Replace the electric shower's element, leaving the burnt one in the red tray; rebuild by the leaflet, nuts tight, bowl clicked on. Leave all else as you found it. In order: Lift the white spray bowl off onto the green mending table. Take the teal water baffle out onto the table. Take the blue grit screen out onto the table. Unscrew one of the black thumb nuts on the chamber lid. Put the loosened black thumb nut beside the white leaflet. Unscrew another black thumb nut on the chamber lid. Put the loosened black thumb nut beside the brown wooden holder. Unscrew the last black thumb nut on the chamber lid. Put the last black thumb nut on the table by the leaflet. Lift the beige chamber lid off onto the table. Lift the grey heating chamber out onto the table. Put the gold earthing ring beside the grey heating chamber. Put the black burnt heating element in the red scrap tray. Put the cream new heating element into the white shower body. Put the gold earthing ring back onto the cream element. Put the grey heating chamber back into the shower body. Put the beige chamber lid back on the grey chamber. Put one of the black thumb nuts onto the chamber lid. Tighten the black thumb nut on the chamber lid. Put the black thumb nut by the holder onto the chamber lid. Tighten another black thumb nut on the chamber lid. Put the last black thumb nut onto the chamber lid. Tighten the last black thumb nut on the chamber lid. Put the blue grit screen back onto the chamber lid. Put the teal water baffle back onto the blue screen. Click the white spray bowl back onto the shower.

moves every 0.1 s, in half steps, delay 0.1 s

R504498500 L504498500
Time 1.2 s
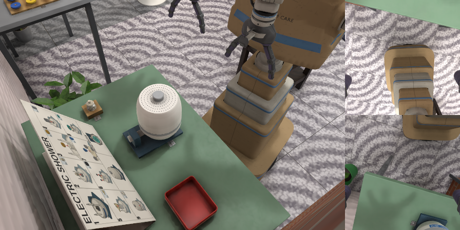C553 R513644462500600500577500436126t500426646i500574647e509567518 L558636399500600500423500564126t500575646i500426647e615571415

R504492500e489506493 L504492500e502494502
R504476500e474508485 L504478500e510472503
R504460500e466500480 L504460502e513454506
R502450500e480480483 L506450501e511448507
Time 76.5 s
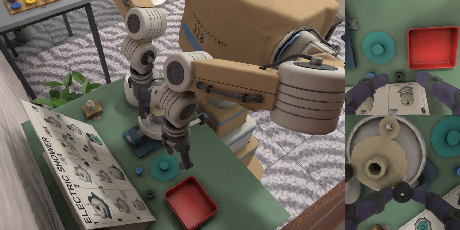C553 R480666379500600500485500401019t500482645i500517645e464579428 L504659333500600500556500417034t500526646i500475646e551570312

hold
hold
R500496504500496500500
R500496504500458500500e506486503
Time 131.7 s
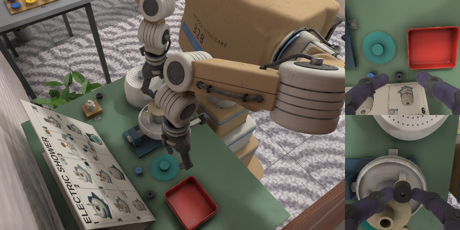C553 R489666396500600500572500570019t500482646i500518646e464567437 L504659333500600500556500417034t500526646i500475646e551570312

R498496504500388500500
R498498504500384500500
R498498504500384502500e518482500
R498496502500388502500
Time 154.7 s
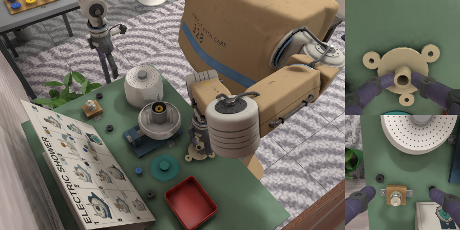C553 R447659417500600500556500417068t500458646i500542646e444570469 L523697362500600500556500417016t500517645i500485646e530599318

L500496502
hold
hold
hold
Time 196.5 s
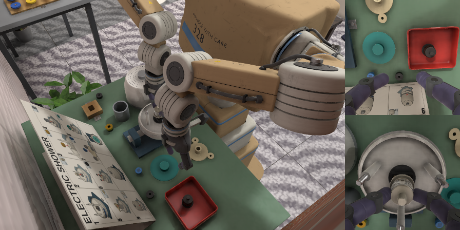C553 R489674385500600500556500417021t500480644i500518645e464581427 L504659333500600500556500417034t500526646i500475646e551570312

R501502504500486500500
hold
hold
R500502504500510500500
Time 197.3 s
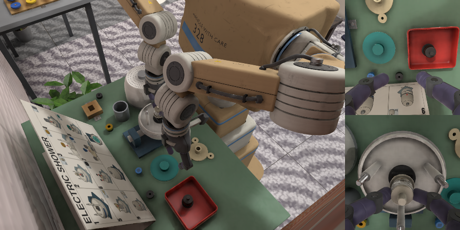C553 R489674385500600500555500416021t500480644i500518645e464581427 L504659333500600500556500417034t500526646i500475646e551571312

R501502504500506500500
hold
hold
R502502502500486500500
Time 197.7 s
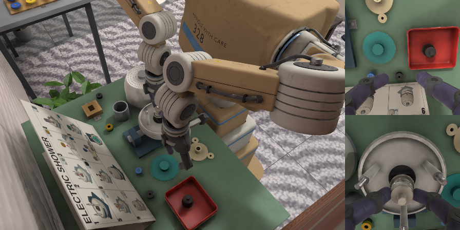C553 R489674385500600500549500413021t500480644i500518645e463582427 L504659333500600500556500417034t500526646i500475646e551571312

R502502502500472500500e504492500
R501502504500464500500
R500502504500466500500
R500502504500478500500
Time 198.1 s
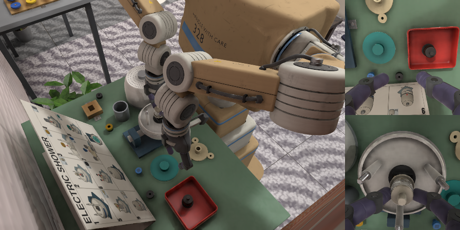C553 R490674385500600500565500424021t500480644i500518645e464580427 L504659333500600500556500417034t500526646i500475646e551571312

hold
hold
R501502504500512500500
R501502504500526500500
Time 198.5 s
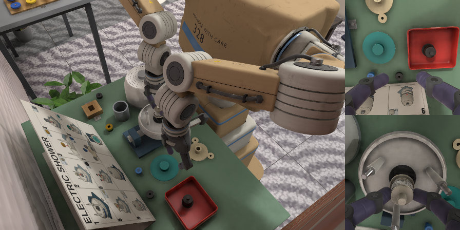C553 R489674385500600500570500428021t500480644i500518645e465580427 L504659333500600500556500417034t500526646i500475646e551571312

R500502504500532500500
R501502504500532500500
R501502504500532500500
R500502502500530500500
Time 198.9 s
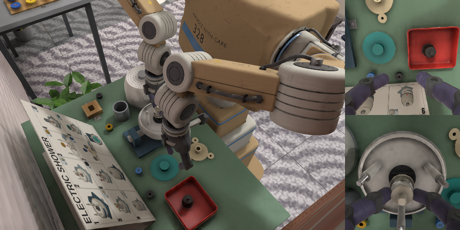C553 R489674385500600500551500414021t500480644i500518645e464582427 L504659333500600500556500417034t500526646i500475646e551571312

R500502502500520500500
hold
hold
R501496504500490500500
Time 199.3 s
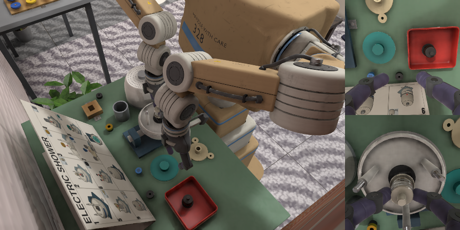C553 R489674385500600500541500409021t500480644i500518645e463582427 L504659333500600500556500417034t500526646i500475646e551571312

R501490504500480500500
R500486504500476500500
R500484502498478500500
R502490502500488500500
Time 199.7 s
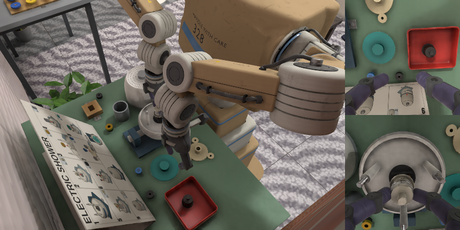C553 R489672385500600500551500414021t500480644i500518645e464581427 L504659333500600500556500417034t500526646i500475646e551571312

R501496504500496500500
hold
hold
R502504502
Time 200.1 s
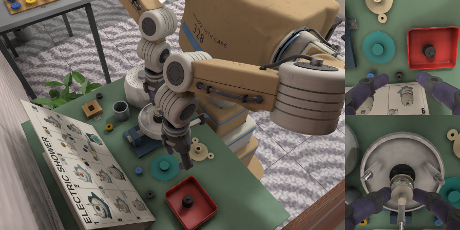C553 R489672385500600500556500417021t500480644i500518645e464580428 L504659333500600500556500417034t500526646i500475646e551570312

R504510502
R504512502e505504495
R502508502
R502504502
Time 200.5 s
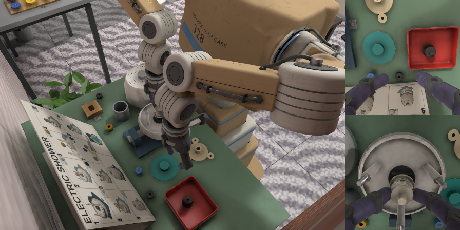C553 R490674385500600500556500417021t500480644i500518645e464581427 L504659333500600500556500417034t500526646i500475646e551571312

hold
hold
hold
R502504502
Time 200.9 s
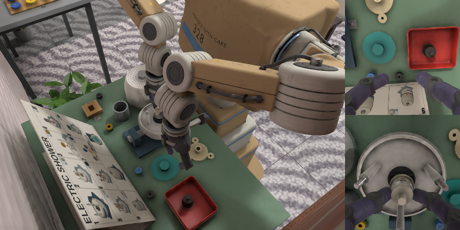C553 R490675385500600500556500417021t500480644i500518645e464581427 L504659333500600500556500417034t500526646i500475646e551571312

R500510502
R500508502
hold
hold
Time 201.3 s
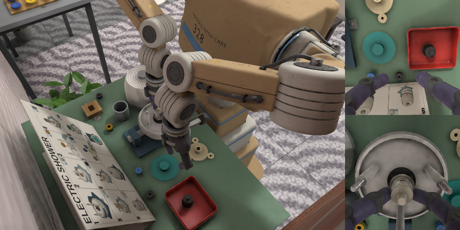C553 R490676385500600500556500417022t500480645i500518645e464582426 L504659333500600500556500417034t500526646i500475646e551571312

Rt500510497i500485495
Rt500499500i500499500
Rt500498500i500502500
Rt500496500i500504500
Rt500497500i500504500
R501498504
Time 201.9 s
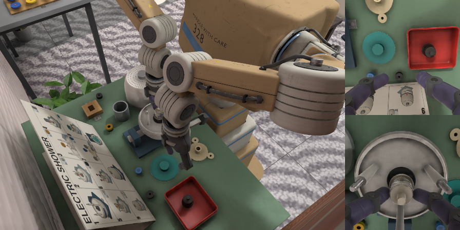C553 R490676385500600500556500417028t500476645i500521645e464582426 L504659333500600500556500417034t500526646i500475646e551571312

Rt500498500i500504500
Rt500498501i500504501
Rt500498501i500504501
Rt500498501i500503501
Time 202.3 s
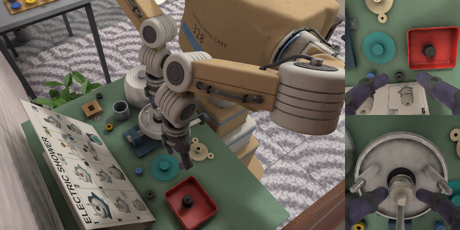C553 R490676385500600500556500417038t500472646i500527646e464582426 L504659333500600500556500417034t500526646i500475646e551571312

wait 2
R500480502t500501500
R500460502
R501444504
R501438504
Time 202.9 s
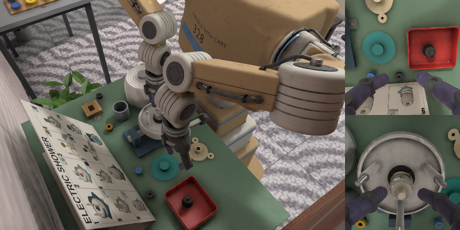C553 R490672384500600500556500417038t500473646i500527646e464580428 L504659333500600500556500417034t500526646i500475646e551571312

R500436502
R494438503t500499500
R467452504
R435468504
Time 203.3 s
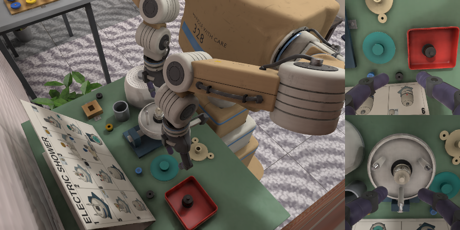C553 R489659385500600500556499417038t500473646i500527646e465572431 L504659333500600500556500417034t500526646i500475646e551571312

R411490503
R399504501e477502519
R395518503
R399526503
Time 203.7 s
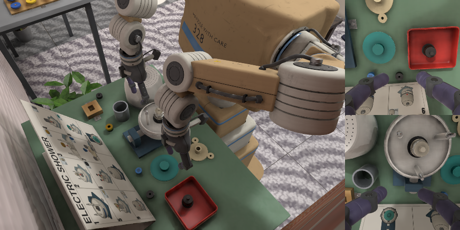C553 R472657385501600500556499417039t500472646i500527646e461571437 L504659333500600500556500417034t500526646i500475646e551570312

R407542504
R417556504
R431576503
R451586502
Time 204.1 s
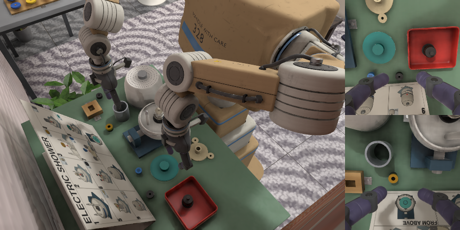C553 R451666385501600500556500417039t500472646i500527646e455577437 L504659333500600500556500417034t500526646i500475646e551570312

R471588502
R488584502
R498566502
R502544502
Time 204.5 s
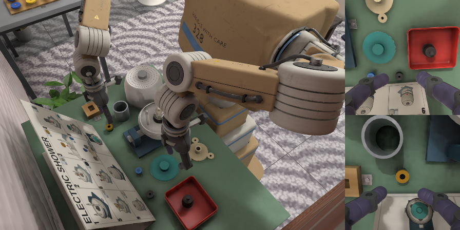C553 R443685385501600500556500417039t500472646i500527646e452590435 L504659333500600500556500417034t500526646i500475646e551570312

R504520502
hold
hold
R502498502
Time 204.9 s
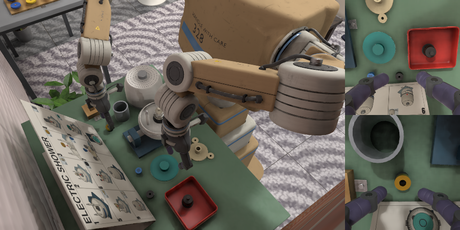C553 R443691385500600500556500417039t500472646i500527646e452595434 L504659333500600500556500417034t500526646i500475646e551570312

R502500502
R502514502
R502530502500500502500
R502536502
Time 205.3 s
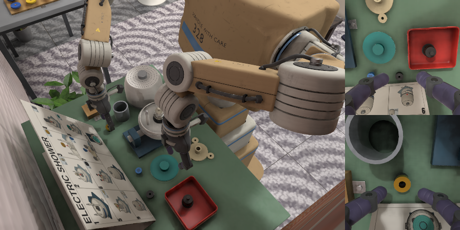C553 R443694385500600500556500417039t500472646i500527646e452597433 L504659333500600500556500417034t500526646i500475646e551570312

R502534502
R502520502
hold
hold
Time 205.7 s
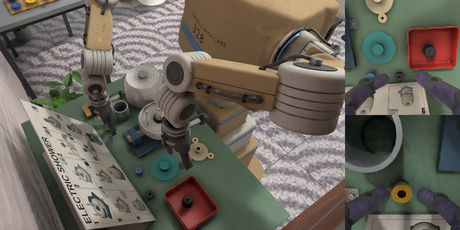C553 R444699385500600500556500417039t500472646i500527646e452601432 L504659333500600500556500417034t500526646i500475646e551570312

Rt500505500i500495500
hold
Rt500505500i500495500
Rt500505500i500495500
Rt500505500i500495500
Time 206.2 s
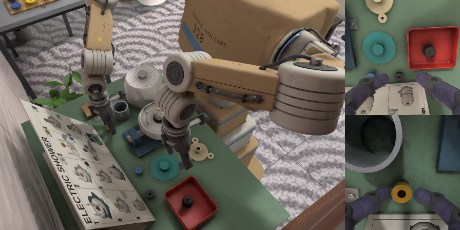C553 R444699385500600500556500417029t500477646i500523646e452601432 L504659333500600500556500417034t500526646i500475646e551570312

Rt500505500i500495500
Rt500501500i500499500
Rt500503499i500494498
Rt500505498i500491497
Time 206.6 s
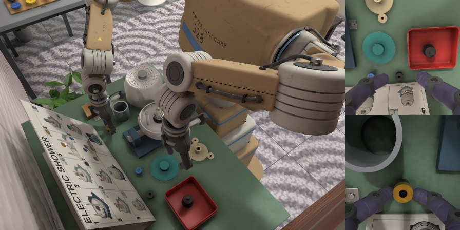C553 R443699385500600500556500417023t500480646i500520647e452601432 L504659333500600500556500417034t500526646i500475646e551570312

Ri500492497
Rt500506498i500492498
hold
hold
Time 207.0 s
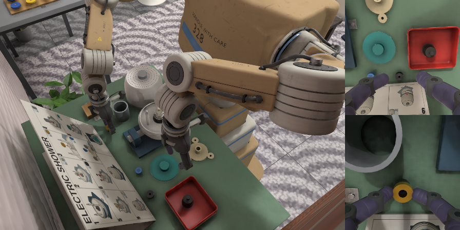C553 R443699385500600500556500417022t500481646i500519646e452601432 L504659333500600500556500417034t500526646i500475646e551570312

R502480502
R502458502
R501434504
R501414504
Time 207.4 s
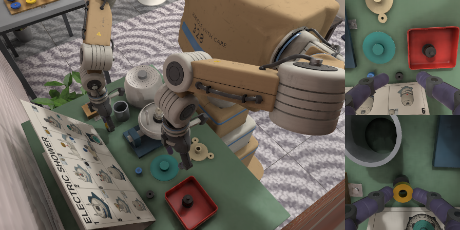C553 R443694385499600500556500417022t500481646i500519647e452598433 L504659333500600500556500417034t500526646i500475646e551570312

R506400503
R512394503
R530398504
R552410503
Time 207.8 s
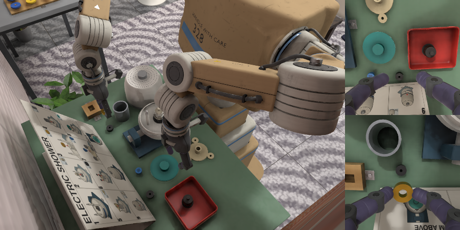C553 R445673385499600499556500417021t500481646i500519647e452585437 L504659333500600500556500417034t500526646i500475646e551570312

R576428504
R594448504e529458496
R604470503e534464488
R608486504e531480482
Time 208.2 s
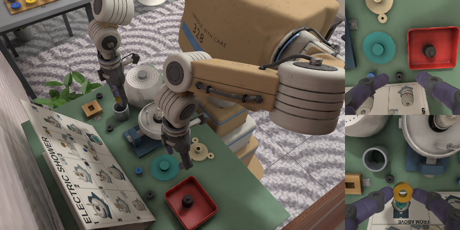C553 R465659385499600500556500417021t500481646i500519647e459572437 L504659333500600500556500417034t500526646i500475646e551570312

R608496504e527496475
R606502503e528502471
R588518503
R562536504
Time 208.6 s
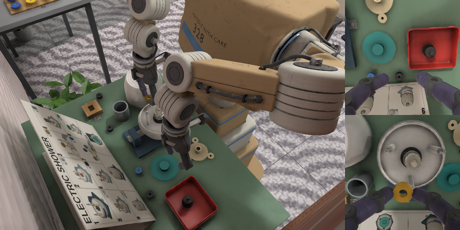C553 R484659385499600500556500417021t500481646i500519647e463571433 L504659333500600500556500417034t500526646i500475646e551570312

R534542504t500504499i500494498
R512538503t500503499i500495498
R500522502
hold
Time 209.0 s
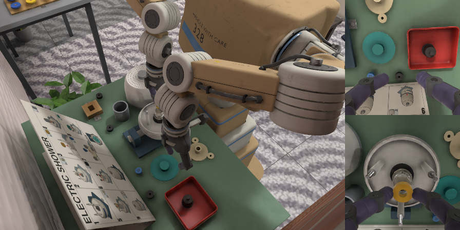C553 R490668385499600500556501417022t500481646i500519647e465577428 L504659333500600500556500417034t500526646i500475646e551570312

Rt500504499
R501496504
R501498504
R498504504
R496510503500500498500
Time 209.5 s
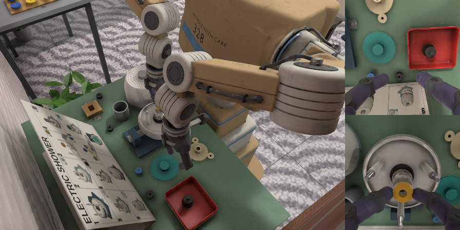C553 R490668385500600500556500417022t500481646i500519646e465577428 L504659333500600500556500417034t500526646i500475646e551570312

R498512504
R500512504
R502512502
R502512502
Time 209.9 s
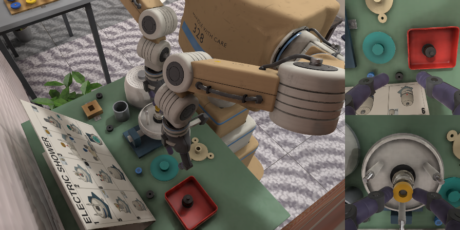C553 R490671385500600500556500417022t500481646i500519646e464580428 L504659333500600500556500417034t500526646i500475646e551570312

hold
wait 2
Rt500502499i500497499
Rt500501500i500499500
Rt500498500i500502500
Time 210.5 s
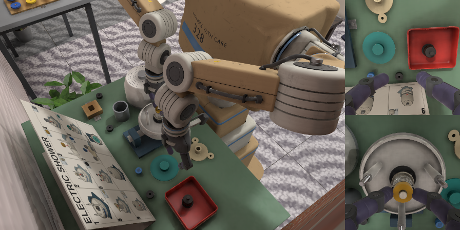C553 R490673385500600500556500417023t500480646i500520647e464581427 L504659333500600500556500417034t500526646i500475646e551570312

Rt500496500i500504500
Rt500491500i500508500
Rt500493500i500506500
Rt500496500
Ri500501500
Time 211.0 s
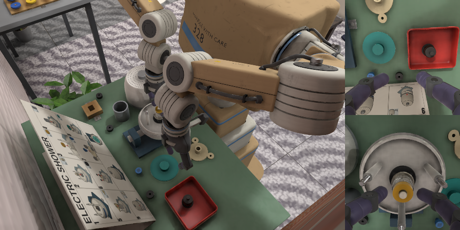C553 R490673385500600500556500417038t500472646i500527647e464581427 L504659333500600500556500417034t500526646i500475646e551570312

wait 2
R500480504t500489500i500512500
R500458504t500485500i500515500
R501442504
R498434504
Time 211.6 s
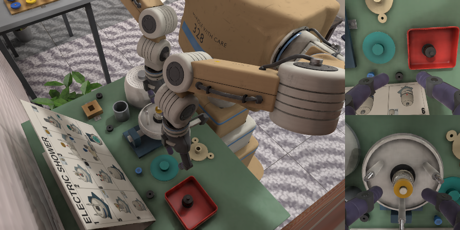C553 R490667385500600500556500417061t500461646i500538647e464576430 L504659333500600500556500417034t500526646i500475646e551570312

R483440510e503460525
R464448518
R433472532
R408496543
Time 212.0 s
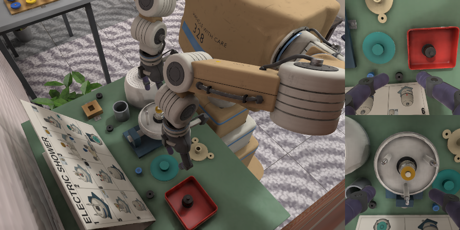C553 R484656387500600500556499417068t500457646i500542647e461569437 L504659333500600500556500417034t500526646i500475646e551570312

R400518546
R404530544
R412548541
R427566533
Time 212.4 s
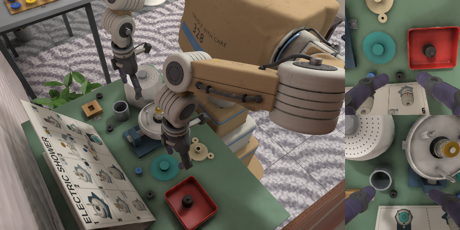C553 R465659395501600500556499417068t500457646i500542647e452572446 L504659333500600500556500417034t500526646i500475646e551570312

R451580522e473548505
R474584513e481550494
R491570507e487544490
R500550504
